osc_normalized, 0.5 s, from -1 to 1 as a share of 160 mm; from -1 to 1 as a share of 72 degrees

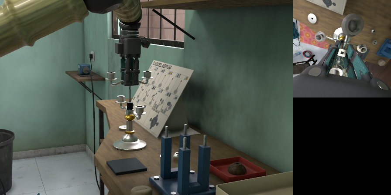R 754 57 1065, 0 0 -100, -3 -100 0, 22. Camera 282 -1122 1259, 41 89 -20, 91 -41 1

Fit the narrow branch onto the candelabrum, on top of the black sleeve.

[0.002, -0.001, -0.078, 0.000, 0.000, 0.000, 0.72]
